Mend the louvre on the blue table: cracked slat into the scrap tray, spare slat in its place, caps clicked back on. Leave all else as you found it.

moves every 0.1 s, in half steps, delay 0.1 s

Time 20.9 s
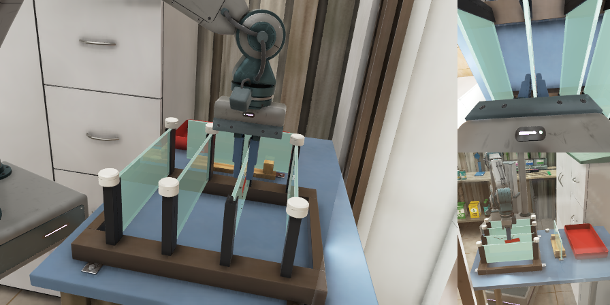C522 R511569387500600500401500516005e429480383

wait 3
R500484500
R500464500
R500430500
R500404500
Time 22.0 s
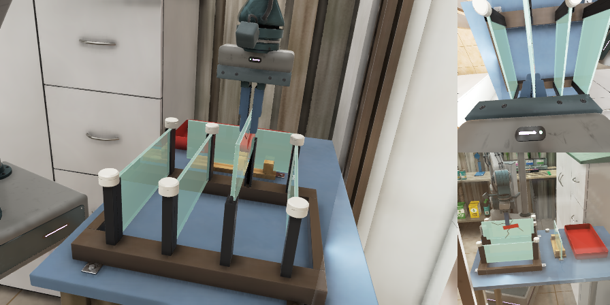C522 R511545387500600500401500516005e424478383

R500398538504484494500
R501422561506476492500
R503456583509468489500
R502484594510464486500
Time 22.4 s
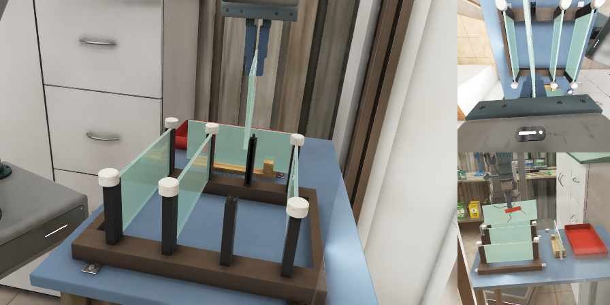C522 R511524394503600502400503506005e423477385

R501504597510462486500
R498508596510464486500
R499510597510464486500
R499512597510462486500
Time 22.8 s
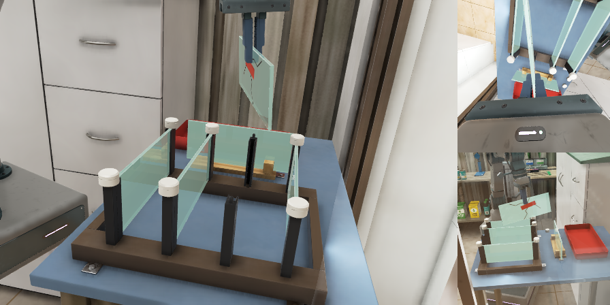C522 R511523413511599511403513481005e420476388

R499512597510462486500
R498512596511462488500
R498510596511464488500
R498510596510464486500
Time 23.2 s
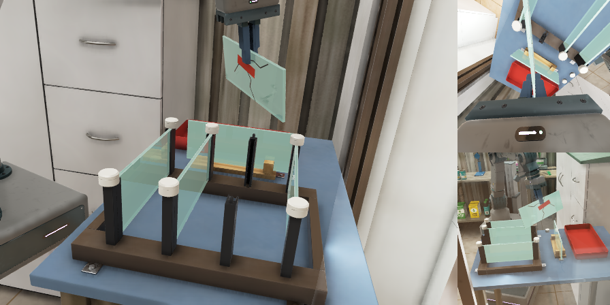C522 R511526434516596522413524457005e420476390

R497510598510462486500e515508508
R497510598510462486500
R498510596510462486500
R497508596512462485500
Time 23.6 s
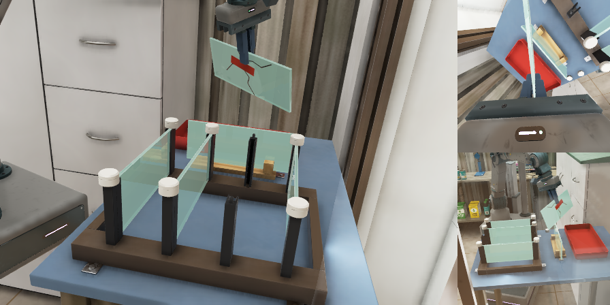C522 R511529454518593532430535438005e423478393

R497508596512462485500
R497510596511464488500
R497512596511464488500
R495514597510464486500
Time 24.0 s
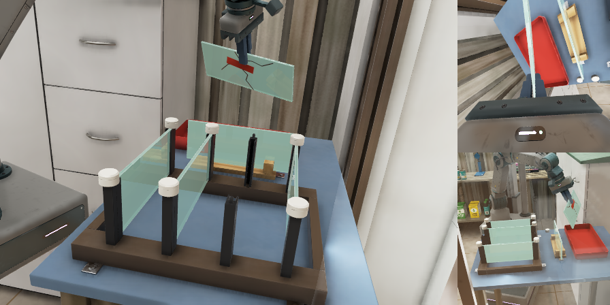C522 R510531473516589544452546425005e429482397

R496526594510464486500
R495544590511464488500
R497574573509470490500
R498594549506480492500
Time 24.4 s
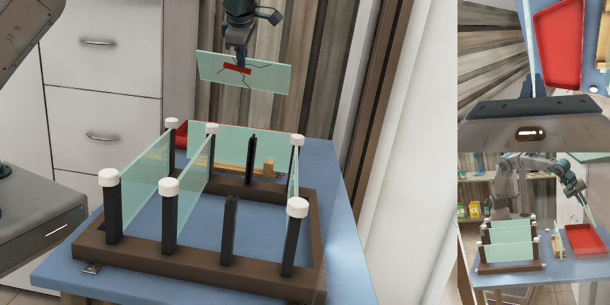C522 R509537493511584553477554419005e437488403

R498606524503490495500
R498602507
R499578496
R498550494
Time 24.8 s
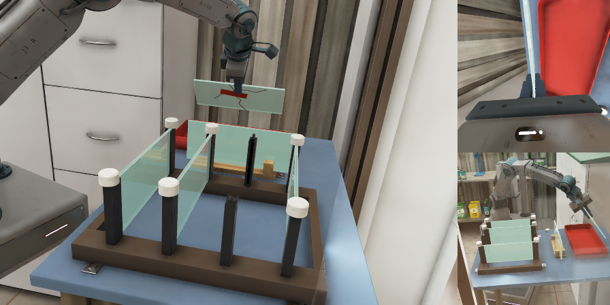C522 R509557501509582556488557419005e443494406

R499522496
R499506498
hold
R497496499502500499500
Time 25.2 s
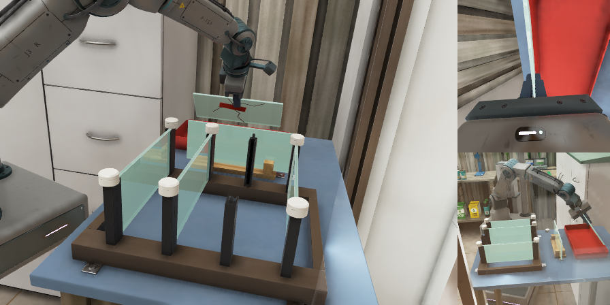C522 R509565500509582556487557419005e445496406

hold
hold
hold
hold
R500510500
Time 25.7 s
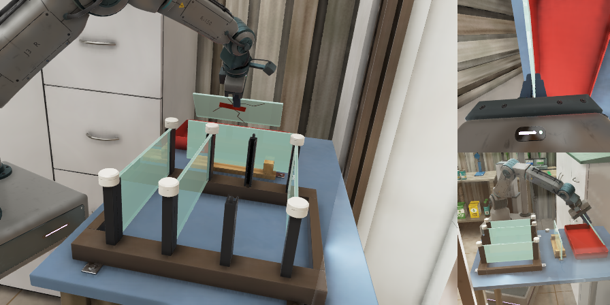C522 R509565500509582556487557419005e445495405

R500528500
R499550498
R499556498503500501500
R499548498
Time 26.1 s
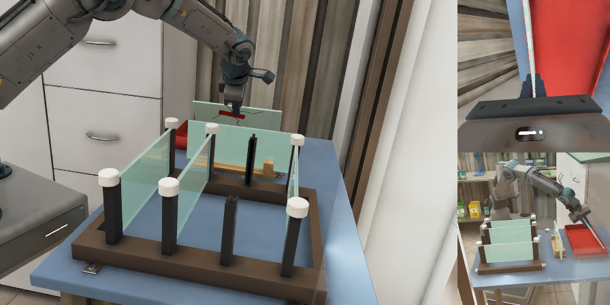C522 R509572500509582556487557419005e446497406

R500534500500500500512
R500514500
hold
hold
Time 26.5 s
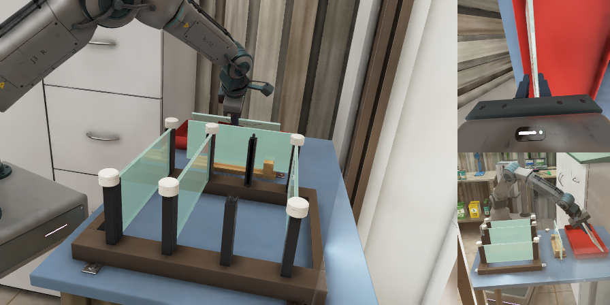C522 R509578500509582557487557419018e448500406

R497500499500500500521
R497504499
R499510496500500500520
R499516496
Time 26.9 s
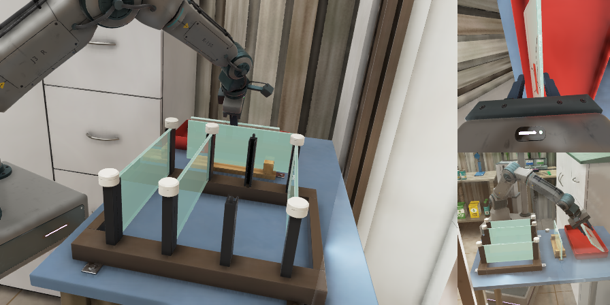C522 R509579500509582557487557419053e448500406

R499516496500500500520
R499516496
R499514496500500500521
R499514496
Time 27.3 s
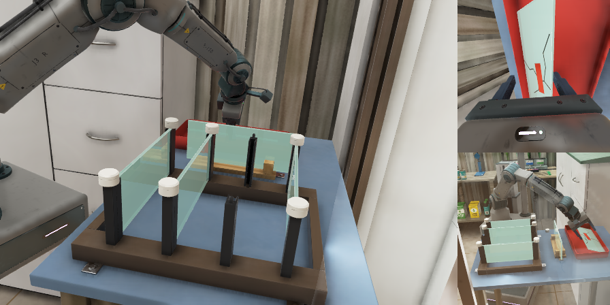C522 R509582499509582556487557419094e449501405

R499512496
hold
hold
hold
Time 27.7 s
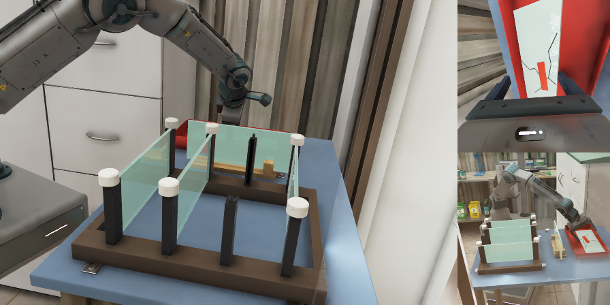C522 R509584499509582556487557419100e450501405

R500484500
R501464497500500500497
R498432494
R495410485494500502489
R487402460484500503500
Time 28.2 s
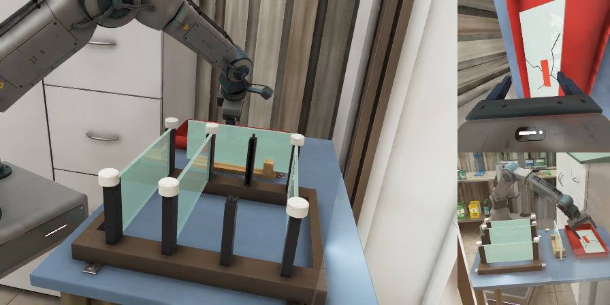C522 R509578498509582556487557419097e448499405

R477412432472500505486
R470436411464500506500
R467458401460500507487
R464478398458500508500
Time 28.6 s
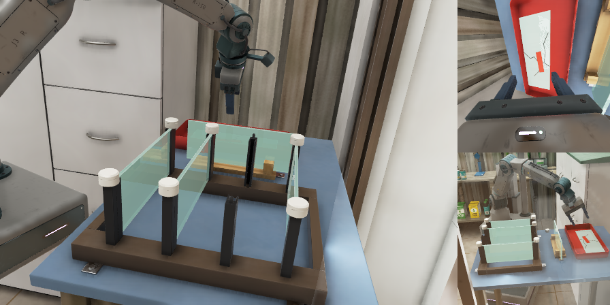C522 R505560486507590542486543411074e438489403

R464486394456500508488
R465494398458498508500
R469502407462498506497
R477512432472500505500e489492493
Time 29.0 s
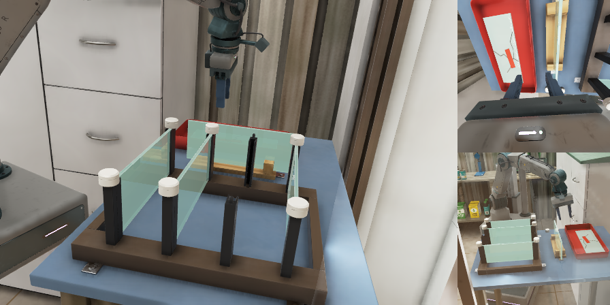C522 R498556466502599515484515402049e430483402

R484520459482500504500
R494516481490500501500
hold
hold
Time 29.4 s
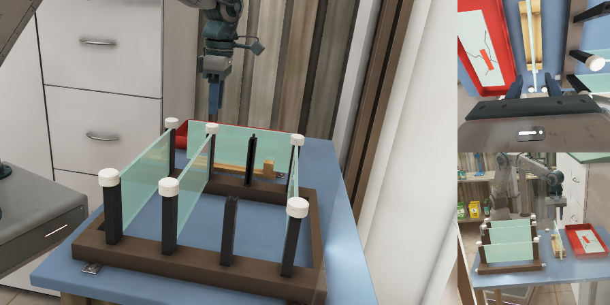C522 R495559456500600501484501401046e428482401

hold
R511508496
R528516495
R554532490
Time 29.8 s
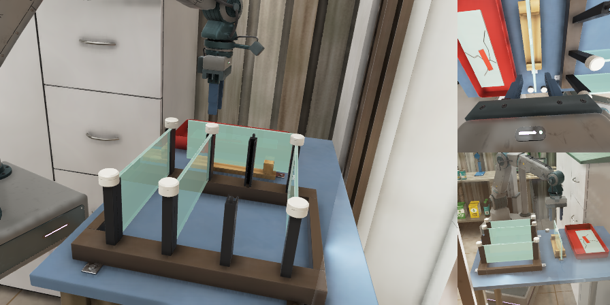C522 R495560456500600500484500401046e429482401

R570546489501500502490
R566564488
R549574490500500500489
R525562494
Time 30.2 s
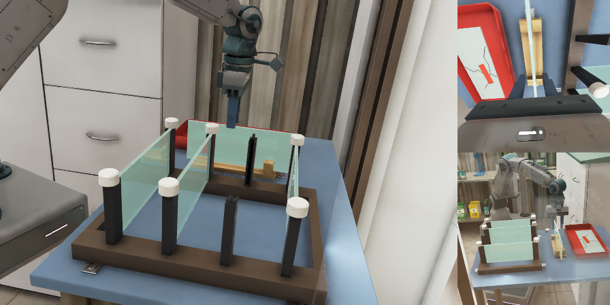C522 R507568454499600500484500401036e439490403

R510542499
R502520499
hold
hold
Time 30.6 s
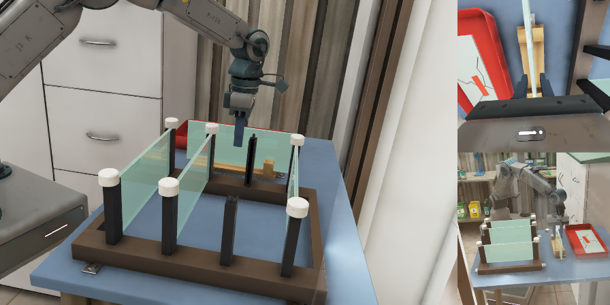C522 R511578453500600500484500401025e443494404

R497500499500500500475
hold
hold
hold
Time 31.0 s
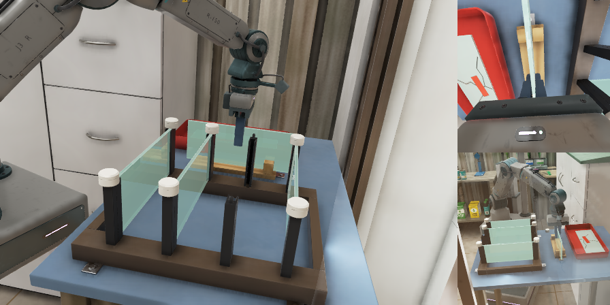C522 R511578453500600500484500401005e443494404

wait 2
R500484500
R500466500
R500432500
R499404498500502500500
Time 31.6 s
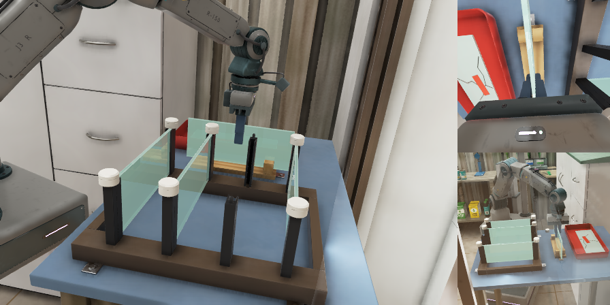C522 R511576453499600500484500401006e442493404

R501386491500506500500
R501384485500512500500
R502388470502520499500
R500398458502530499500
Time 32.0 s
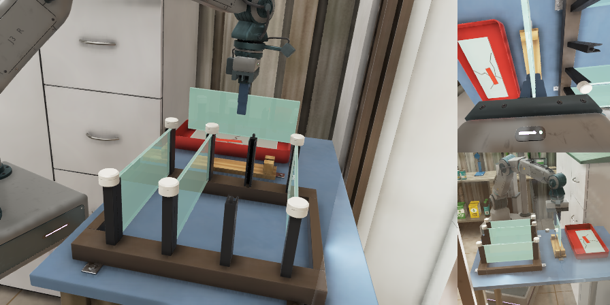C522 R511555451499600500480500402006e438489403

R500416445500536500500
R500434443500538500500
R502452442500540500500
R501464441500540500500
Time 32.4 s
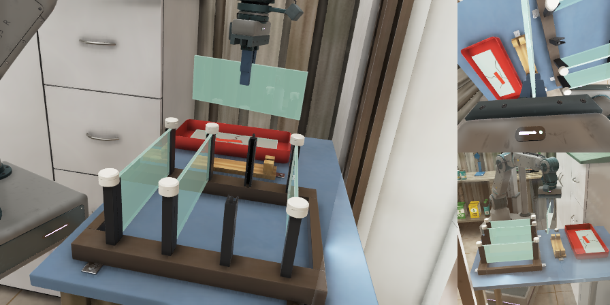C522 R511538442499600501458501409006e434485399

R499476441501540502500
R499482441501540502500
R499486439501540502500
R499490441502538499500
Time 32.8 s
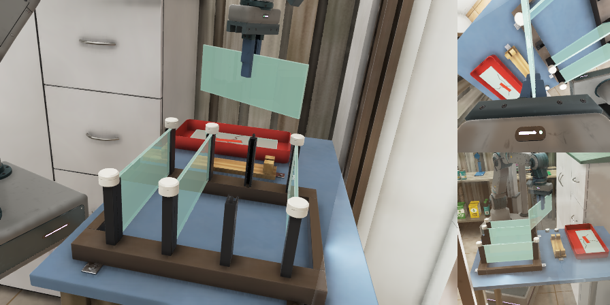C522 R511533430499600502434501425006e431482395

R499494441500538500500
R499496441500540500500
R501498441501540502500
R499500441502540499500
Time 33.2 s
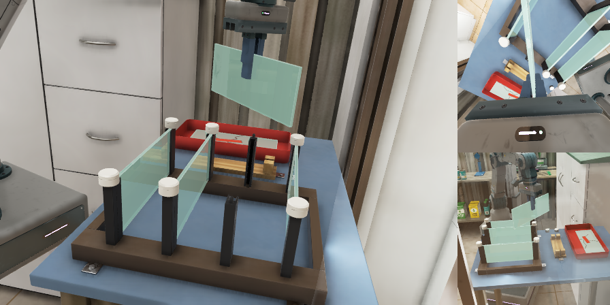C522 R511532418499600503415501447006e428480391

R499502441500540500500
R499502441500540500500
R499504441501538502500
R499506439501540502500
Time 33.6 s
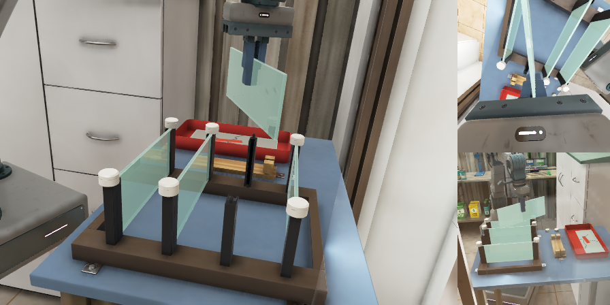C522 R511532406500600504404501473006e425478388

R499510441501540502500
R500514443500538500500
R501524447500536500500
R497530454500530500500
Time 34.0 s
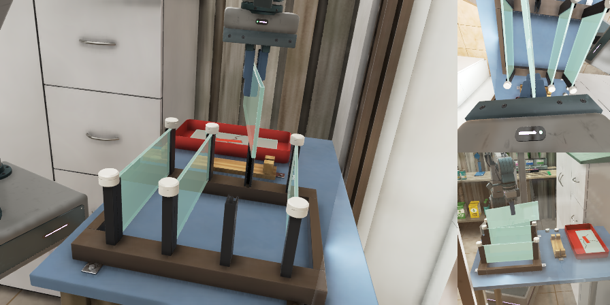C522 R511535394500600505400500501006e424478385

R499532471500520500500
R499530485
R499518496500502500500
hold
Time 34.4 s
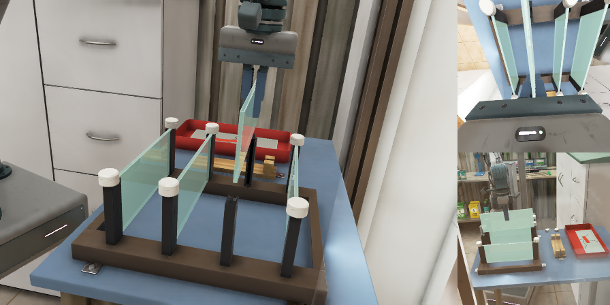C522 R511542387501600505401500516006e424477383

hold
hold
R500506500
R498516501
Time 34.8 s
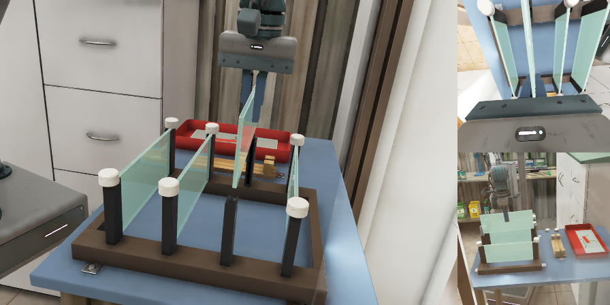C522 R511543387501600505401500516006e424477383

R498522501
R498518501
R497514497
R498508494
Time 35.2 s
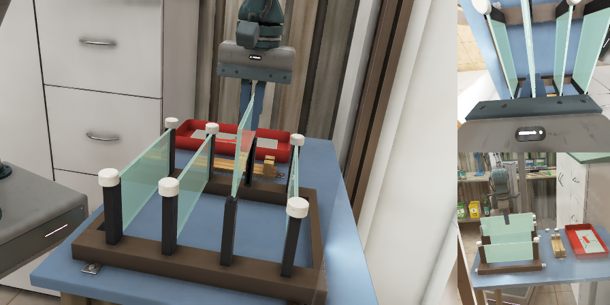C522 R511547387500600505401500516006e424478383

R497506492502502499500
R497506492
R499514496498500501500
R499518498
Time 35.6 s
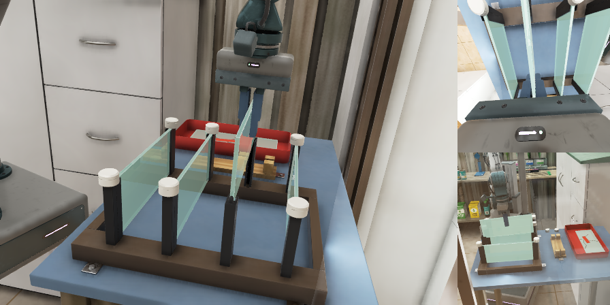C522 R511549386501600506401500517006e424477383

R499516498
R499504496498500501500
R499498496
hold
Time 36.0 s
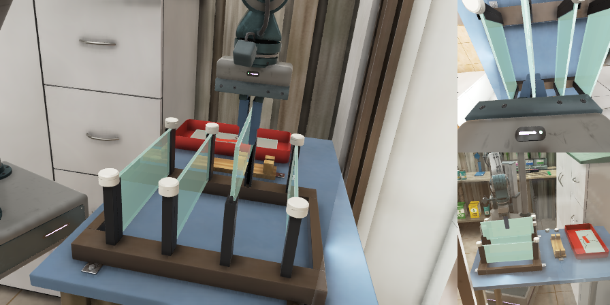C522 R511552387500600505401500516006e424478383

R499498496
R499506498496500499500
R500518500494500500500
R501534502494500500500
R501546502494500502500
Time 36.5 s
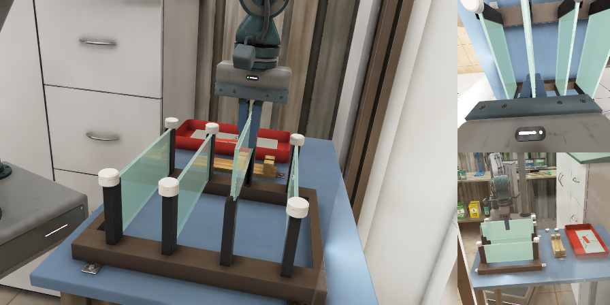C522 R511555387501600502401500516006e425478384

R499558503
R498564501
R498558501
R498546501
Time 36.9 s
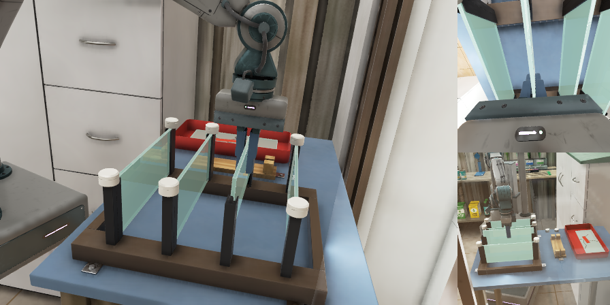C522 R511567387500600500401500516006e428480384

R500532500
R498524501500500500529
hold
hold
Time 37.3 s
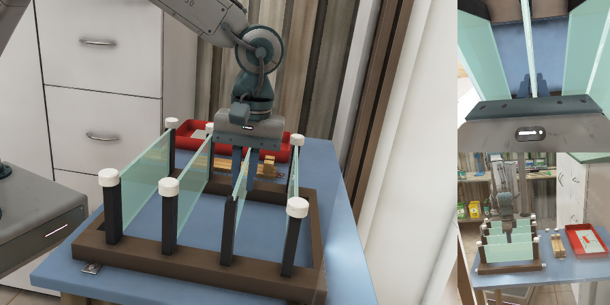C522 R511574387500600500401500517029e430481385

R500500500
hold
hold
hold
R499484498
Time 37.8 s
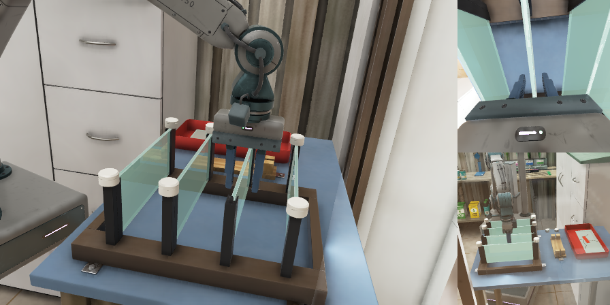C522 R511574387500600500401500516035e431481385

R500466500
R500434500
R501410502
R496390506500496500500
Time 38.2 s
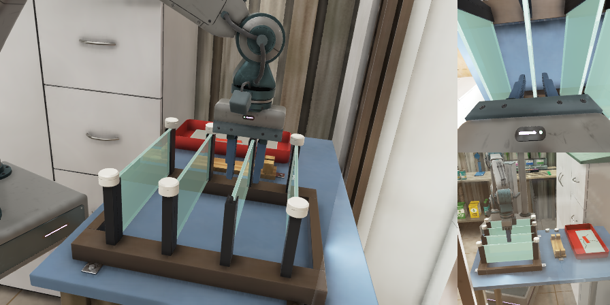C522 R511568387500600500401500516035e429480385

R489388512500490500500
R480392528500480500500
R470404542500472500503
R461426553500466500500
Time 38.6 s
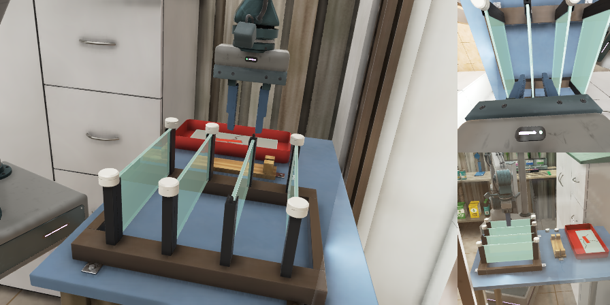C522 R509545390500600500400500509035e422477385

R456448557500462500500
R454470558501460502500
R455484560501458502500
R454496558501458502500
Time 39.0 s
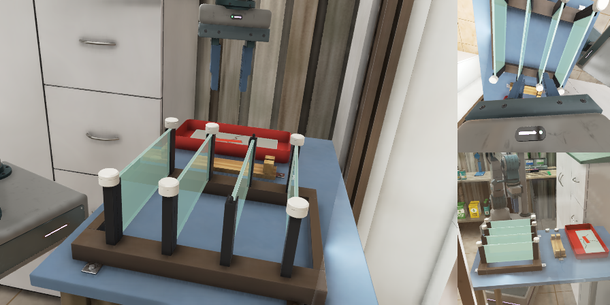C522 R500533401500600500401500483038e414473387

R455502560500460500500
R454508558500460500503
R455512560502460499500
R453516560502460499500
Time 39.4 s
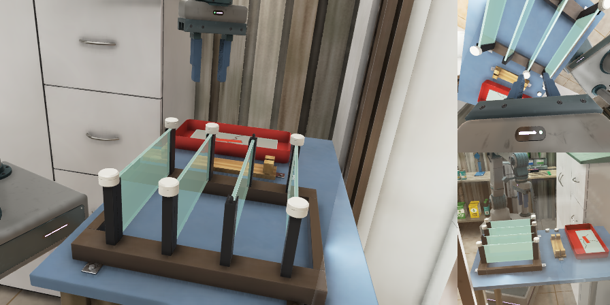C522 R491534413500600500410500456041e407471388

R453520560500460500500
R453524560500458500500
R455526560501458502500
R454532558501460502503
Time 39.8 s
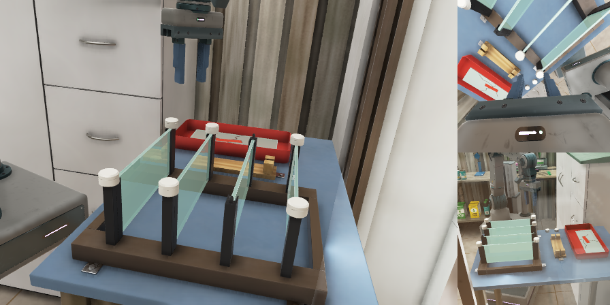C522 R481538425500600500427500432041e402470389

R454538558500460500500
R454546558502460499500
R455554560502460499500
R455568560500460500500
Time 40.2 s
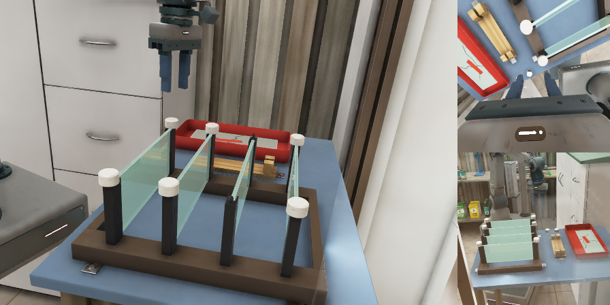C522 R472545437500600500449500414044e399469391

R455582555500462500500
R461594547501466502503
R469602538501474502500
R478606529500482500500
